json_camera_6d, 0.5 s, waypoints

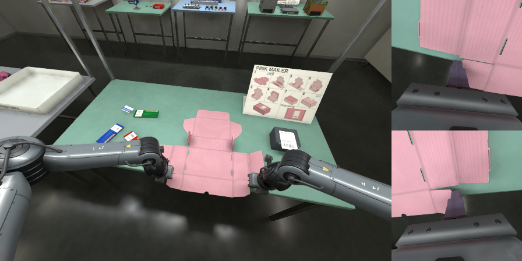R 253 243 661, -6 46 89, 99 15 -2, 0. L -145 219 715, 1 47 88, 99 11 -6, 0. Base. Head 8 52. Camera 712, 0 -62 -79
{"right": {"position": [0.253, 0.243, 0.661], "rotation": [0.144, -0.876, 0.460, 0.988, 0.154, -0.016], "gripper": 0.000}, "left": {"position": [-0.145, 0.219, 0.715], "rotation": [0.125, -0.877, 0.464, 0.992, 0.108, -0.063], "gripper": 0.000}, "base": [0.000, 0.000, 0.000], "head": [0.138, 0.909]}

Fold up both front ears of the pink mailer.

{"right": {"position": [0.183, 0.234, 0.662], "rotation": [0.146, -0.876, 0.460, 0.985, 0.170, 0.010], "gripper": 0.000}, "left": {"position": [-0.140, 0.221, 0.715], "rotation": [0.124, -0.878, 0.461, 0.992, 0.099, -0.078], "gripper": 0.000}, "base": [0.000, 0.000, 0.000], "head": [0.138, 0.909]}
